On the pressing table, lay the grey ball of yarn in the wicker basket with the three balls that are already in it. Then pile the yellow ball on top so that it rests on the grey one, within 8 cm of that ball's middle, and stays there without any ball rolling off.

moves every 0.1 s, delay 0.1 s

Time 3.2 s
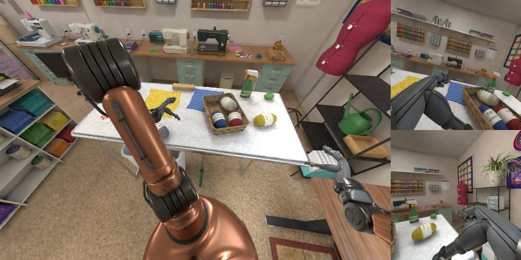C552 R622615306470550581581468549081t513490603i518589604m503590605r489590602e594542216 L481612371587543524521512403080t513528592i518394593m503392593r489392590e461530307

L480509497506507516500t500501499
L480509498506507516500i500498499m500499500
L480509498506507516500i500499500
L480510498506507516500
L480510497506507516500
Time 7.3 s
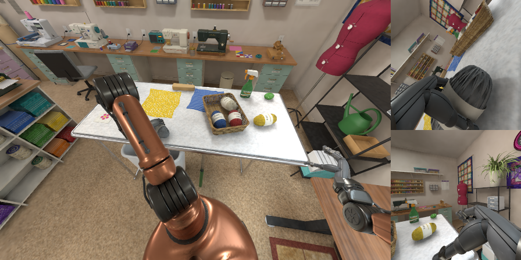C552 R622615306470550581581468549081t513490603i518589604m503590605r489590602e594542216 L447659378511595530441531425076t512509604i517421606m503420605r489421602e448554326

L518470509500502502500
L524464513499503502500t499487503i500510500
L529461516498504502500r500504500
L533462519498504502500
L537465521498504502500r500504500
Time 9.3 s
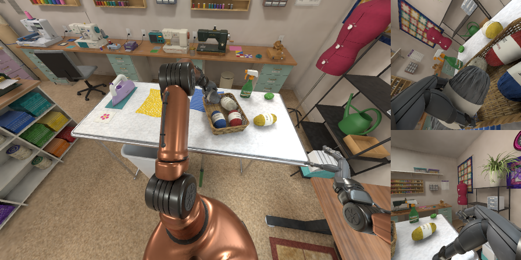C552 R622615306470550581581468549081t513490603i518589604m503590605r489590602e594542216 L532629425503599515417511445059t511500606i518429606m503428605r489428602e494557340

L518506510
L507503505
hold
hold
hold
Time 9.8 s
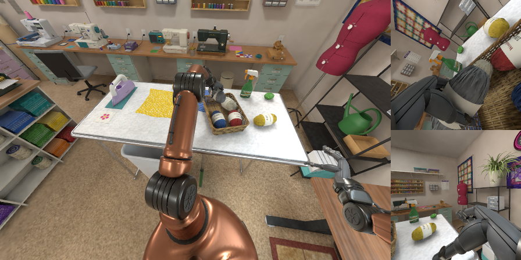C552 R622615306470550581581468549081t513490603i518589604m503590605r489590602e594542216 L539632429503599515416511446058t512499606i518429606m503429606r489429602e498562342

L500499499t501492500i500506499
L500501499
L502510501500501500500m500503499r501503500
L503522502t500491500i500507500m500504500r501503500
L504535503500501500500
L504542503t499490500r500503500
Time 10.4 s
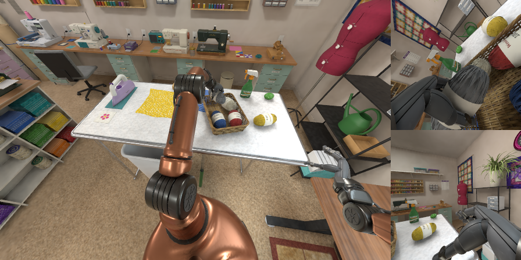C552 R622615306470550581581468549081t513490603i518589604m503590605r489590602e594542216 L540639430503599515416511447055t513498605i518431605m503430605r490430602e499568345

L502540501500501500500
L501532500
L500523499
L500515499t500492500i500505499
L498508499t500498500i500502500m500501500r500501500
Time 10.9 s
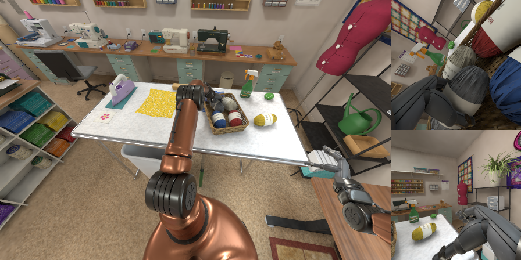C552 R622615306470550581581468549081t513490603i518589604m503590605r489590602e594542216 L541656430503599515415510448055t512498605i518431606m503431606r490431603e498578348

L498503499t500501500i500499500m500499500r500499500
L497500498t500503500i500496500m500496500r500496500
L497499498t500505500i500494500m500494500r500494500
Lt500514497i500482499m500481499r500482500
Li500486499m500484499
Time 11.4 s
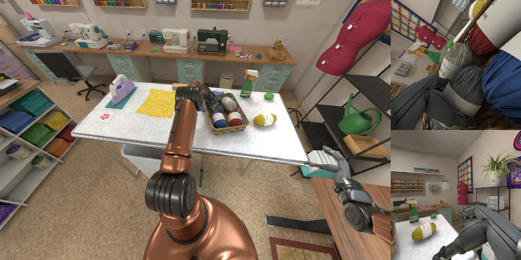C552 R622615306470550581581468549081t513490603i518589604m503590605r489590602e594542216 L540658430503599515415511448062t512502605i518428606m503427606r490427603e497578348

Lt501507498i500491499r500488499
Lt501499501i500497500
hold
L500497500
L500489499i500503501m500502500r500507500
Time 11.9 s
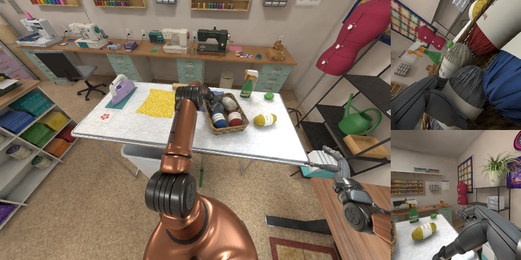C552 R622615306470550581581468549081t513490603i518589604m503590605r489590602e594542216 L540658430503599515415511448080t513512603i518412605m503411605r490411602e497578348

L499479498t500493502i500506502m500503501
L499469497t500490503i499507502m500504501
L501462496500498499500t500494501i500503501m500501500r500501500
L505457494500492497500t500501500i500499500m500498500r500496500
L513458490501487495500t500504498i500497499m500495499r500494500
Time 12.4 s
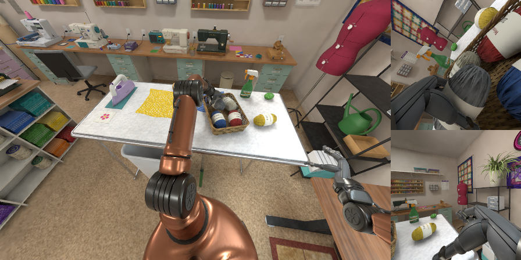C552 R622615306470550581581468549081t513490603i518589604m503590605r489590602e594542216 L540646429503599515416511447080t513509604i518414605m503415606r490418602e497569345

L525468484501485493500t500507497i500495498m500494499r500493500
L534480479501484493500t500508496i500489495m500490496r500488496
L539491477501484493500t500514493i500482489m500485491r500483491
L541498477501484493500t499513492i500483490
L542500477501484493500t499510493i500487491m500489492
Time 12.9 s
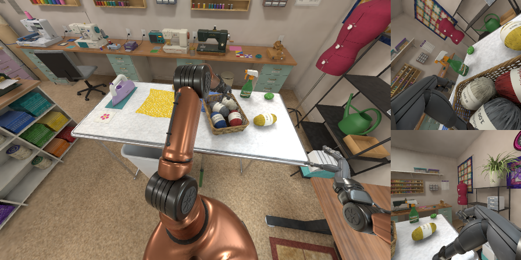C552 R622615306470550581581468549081t513490603i518589604m503590605r489590602e594542216 L555631420510598519436521426080t513519599i518406602m503403602r490404599e501553336

L542500477502484493500t499505495i500491493r500494495e517498493
L543501476502484493500i500493493
L541502477501484493500t501501499r500497497
L542502478501484492500t501500499i500497496
L544503478501484492500i500501499
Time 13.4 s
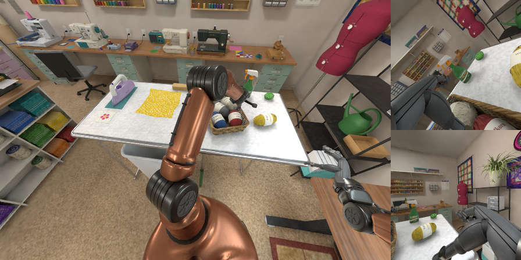C552 R622615306470550581581468549081t513490603i518589604m503590605r489590602e594542216 L578632407516595525464529411080t512529592i518392593m503393594r489393591e513552331

L543505479501484493500
L542507480502484493500i500502501
L543510480502484493500
L541512482501485493500
L537514485501486494500
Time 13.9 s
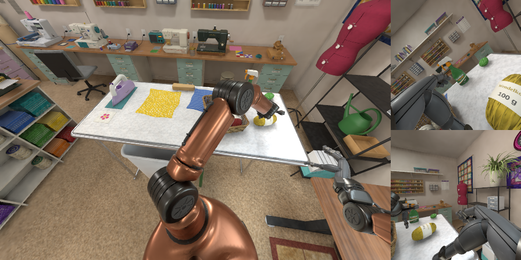C552 R622615306470550581581468549081t513490603i518589604m503590605r489590602e594542216 L602636396521592533498534406080t513529591i518393592m503392594r489392590e532561326

L531514488501488495500
L522511492501492496500
L513508496501495497500
L505503498
hold
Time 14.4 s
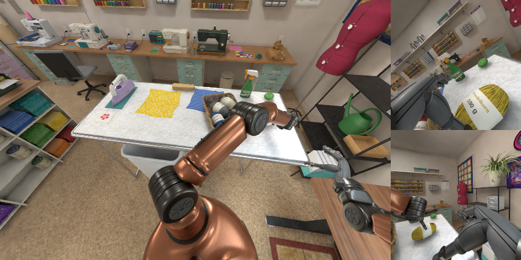C552 R622615306470550581581468549081t513490603i518589604m503590605r489590602e594542216 L616642390521590538519534408080t513529591i518393592m503392594r489392590e546577321

hold
hold
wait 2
L500499501
hold
hold
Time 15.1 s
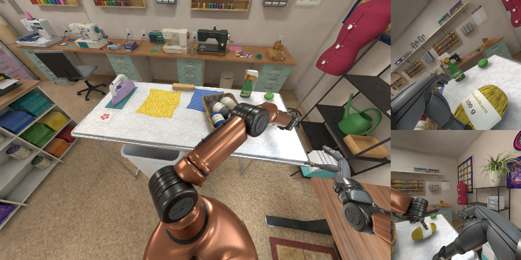C552 R622615306470550581581468549081t513490603i518589604m503590605r489590602e594542216 L617642390522590538519534408080t513529591i518393592m503392594r489392590e546578321

L499506503499500499500r500500501
L500514507498501497500t500497503i500504504m500505504r500504504
L502522511497501495500t500496504
L504526512497501495500t500493505i500510507m500511507r500511507
L505526511498501496500t500490507i500513509m500512508r500513508
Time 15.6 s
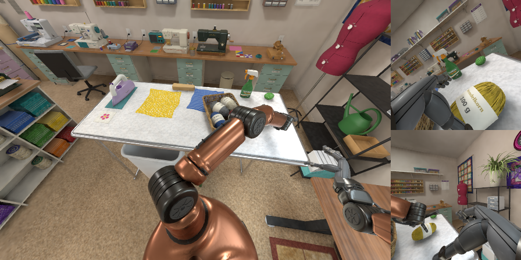C552 R622615306470550581581468549081t513490603i518589604m503590605r489590602e594542216 L617650394526590535520530407080t513526594i518396595m503397597r489395593e546582322

L505523509499501497500t500491505i500507504m500511506r500512507
L505518507t500493504i500507504m500505503r500505503
L505513505t500495503i500510504m500509502r500509502
L503508503t500495503i500512504m500512502r500511501
L501503501t500494503i500512502
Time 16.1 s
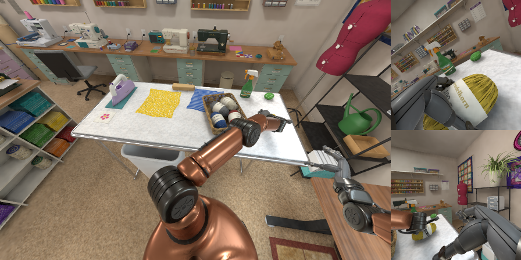C552 R622615306470550581581468549081t513490603i518589604m503590605r489590602e594542216 L620660398530590533520528406080t513515601i518411604m503411604r490411601e548597323

Lt500498501i500511501m500513501r500514501
Li500512500m500512500r500513500
L500500500t500495502i500501501m500499500r500501500
Lt499488504i500501501m500497500r500501500
Lt499481505i500502501m500497500r500501500
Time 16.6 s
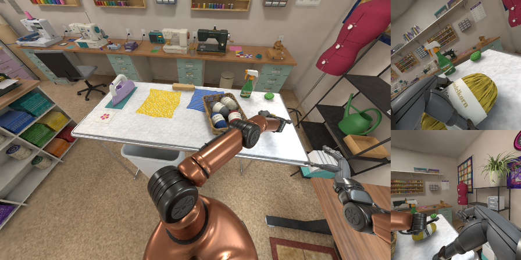C552 R622615306470550581581468549081t513490603i518589604m503590605r489590602e594542216 L620660398530590533520528406080t513515602i518422606m503421606r489422602e548599322

Lt499483504i500506500m500502499r500501500
Lt500486503i500507500r500502500e503497497
Lt500490502i500508501r500504501e505496494
Lt499492502m500503500e506496492
L499497500500501500500t499489502i500512500m500507500
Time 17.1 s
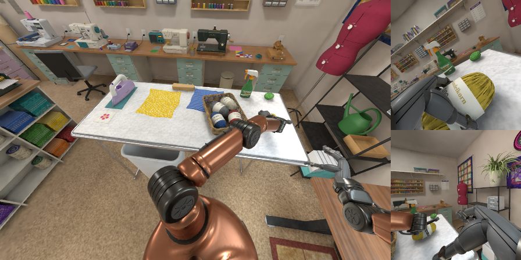C552 R622615306470550581581468549081t513490603i518589604m503590605r489590602e594542216 L620661398530590533520528406071t513505605i518421606m503421605r489421602e549599322

L497491500499501500500
L494483502499502500500e497475502
L491475504500505500500i500508500m500503500
L487468505500510500500t500489502i500509500m500504500r500500499
L484463506499515500500
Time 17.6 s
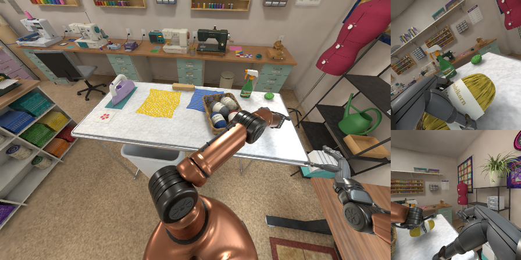C552 R622615306470550581581469549081t513490603i518589604m503590605r489590602e594542216 L617652399532590530514527405066t512503605i518425605m503424605r489424603e548588321

L480462507499517500500t501490501r500501500
L478463508499518500500
L475465509499518500500
L472468510499518500500i499509500m500504500r500501500
L470472511499518500500
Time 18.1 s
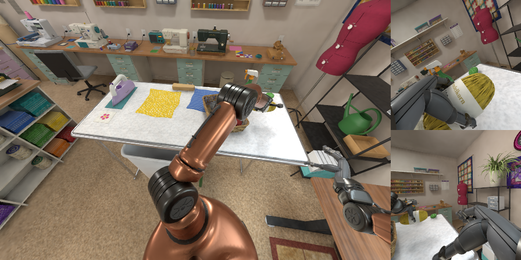C552 R622615306470550581581468549081t513490603i518589604m503590605r489590602e594542216 L606633403540590517482526405062t512500605i518427605m503425605r489424603e534563326

L466477512499518500500
L463483513498519500500t501491501r500501500
L461489515499519500500e470497513
L460494515499518500500
L460498514499518500500
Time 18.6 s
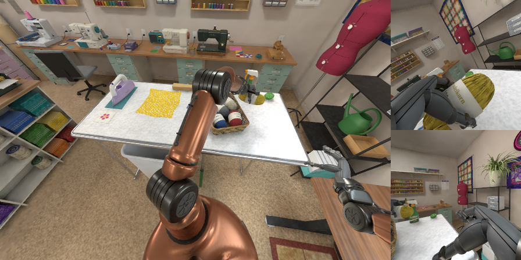C552 R622615306470550581581468549081t513490603i518589604m503590605r489590602e594542216 L585623411544590499448525418060t513500605i517428606m503427606r489426602e512556334

L460501515499519500500
L460503515499519500500
L462504514499518500500
L465504513499517499500
L469505510499514500500
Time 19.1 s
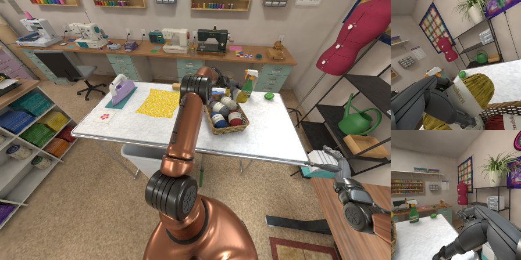C552 R622615306470550581581468549081t513490603i518589604m503590605r489590602e594541216 L566624418541590485425524438059t513500606i517428606m503427606r489426602e504565342

L476506507499509500500t500491500i500508499m501503500r500501500
L484504505499504500500
L493501502
Lt500490500i500508500m500503500r500501500
L500499499
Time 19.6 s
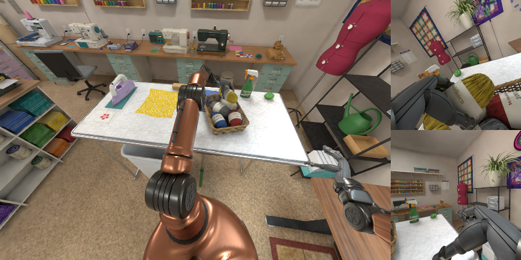C552 R622615306470550581581468549081t513490603i518589604m503590605r489590602e594541216 L556626421539590480419524447058t512499605i517430605m504428606r489426602e500577347

Lt501489500i500509500m500503500r500502500
hold
L501503500
L504513501
L505520501
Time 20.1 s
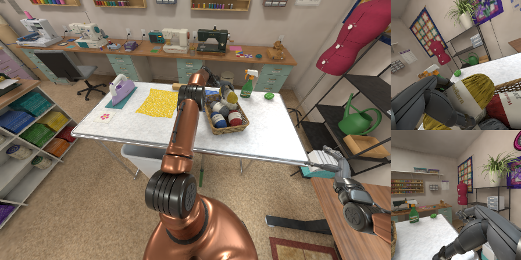C552 R622615306470550581581468549081t513490603i518589604m503590605r489590602e594541216 L557627421539590480419524447056t512499605i518431606m503429606r490428602e500577348

L503521501t501488500i500509499m500504499r500502500
L501518500501500499500
L501514499
L500509499t501493500i500505499m500502500
L499506499t500499500i500501500m500500501r500499500
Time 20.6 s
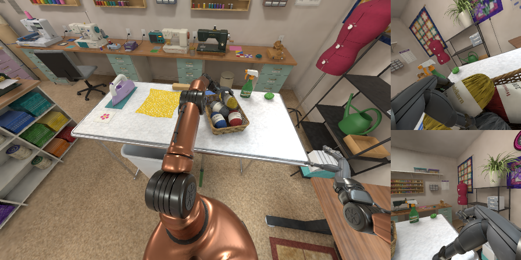C552 R622615306470550581581468549081t513490603i518589604m503590605r489590602e594541216 L558637422540589480419525447055t512498605i518431605m503430605r490429602e500583349

L498503499t500501500i500498500m500498500r500498500
L497500499t500503500i500496500m500496500r500495500
L497498499t500505500i500493500m500493499r500493500
L499498499t500515497i500479498m500480499r500481499
Lt500517494i500478496m500479497r500480497
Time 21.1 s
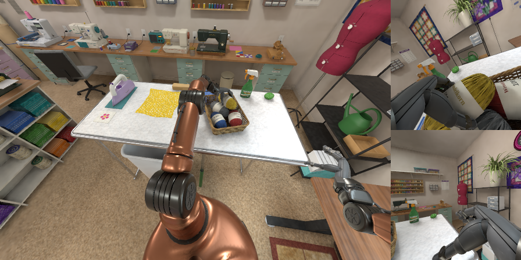C552 R622615306470550581581468549081t513490603i518589604m503590605r489590602e594542216 L557638421540589480419525447065t512503604i518426605m503425605r489424603e500583349

Lt500513495i500484496
Lt500503498
Li500497498
Li500496498
hold
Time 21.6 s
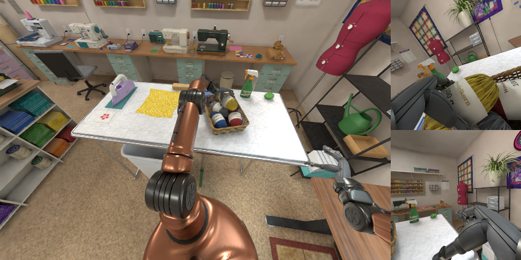C552 R622615306470550581581468549081t513490603i518589604m503590605r489590602e594542216 L557638421540589480419525447080t512516600i518409603m503406603r489405600e500583349

hold
hold
hold
hold
L498492500
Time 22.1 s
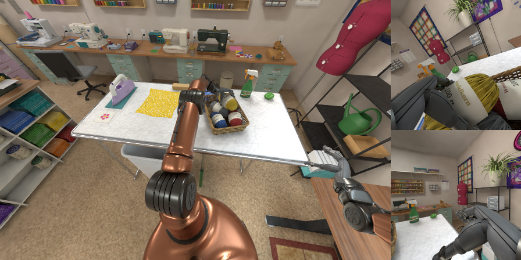C552 R622615306470550581581468549081t513490603i518589604m503590605r489590602e594542216 L557638421540589480419525447080t512515600i518408603m503406603r489405600e500583349

L497483501
L495475502
L493468501t500504499i500492495m500495497r500494497
L490461496t501510494i500488492m500490493r500492495
L486456489t501506497i500491495m500495497r500495497
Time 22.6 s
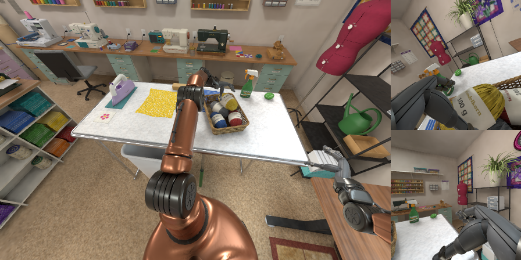C552 R622615306470550581581468549081t513490603i518589604m503590605r489590602e594541216 L554626422540589480419525447080t512517600i518406602m503403601r489403598e499578348

L483459477t500509493i500488491m500491493r500493494
L481465467i500490492r500493494e485442473
L480474463t500505495i500491493
L482482464i500493494
L487489471499500500500t500501499i500495495
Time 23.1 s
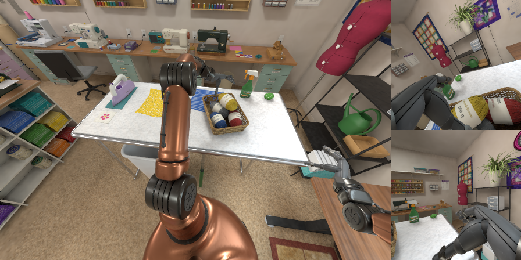C552 R622615306470549581581468549081t513490603i518589604m503590605r489590602e594542216 L545608407540590481419525447080t513528592i517394595m503393593r489393590e491552337

L491492480i500496496
L495496490i500497496
Li501497497
Li501497497
Li501498497
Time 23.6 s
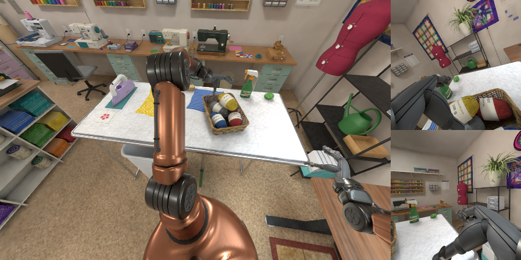C552 R622615306470550581581468549081t513490603i518589604m503590605r489590602e594542216 L542605400540589480419525447080t513528592i517393594m503393593r489392590e486543329

Li500498497
Li500498497
Li500497497
hold
hold
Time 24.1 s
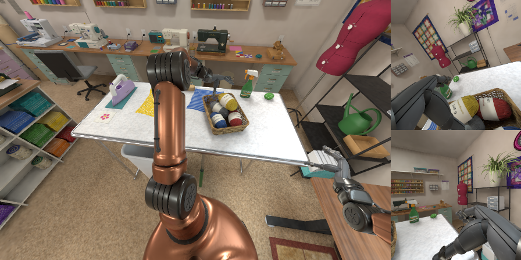C552 R622615306470550581581468549081t513490603i518589604m503590605r489590602e594542216 L542605400540589480419525447080t513528592i518393594m503393593r489392590e486543330

Li500497497
hold
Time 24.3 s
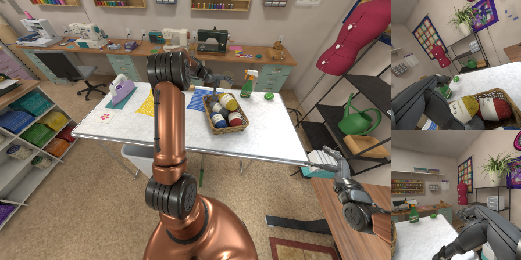C552 R622615306470550581581468549081t513490603i518589604m503590605r489590602e594542216 L542605400540589480419525447080t513528592i518393594m503393593r489392590e486543330

Li500498497
Li500498497
Li500498497
Li500497496
Li500497496
Li500497496
Li501498497
Li501498497
Li501498497
Li500498497
Li500498497
Li500498497
Li500497496
Li500497496
Li500497496
Li500498497
Li500498497
Li500498497
Li500498497
Li501498497
Li501498497
Li501497497
Li500497496
Li500497496
Li500497497
Li500498497
Li500498497
done
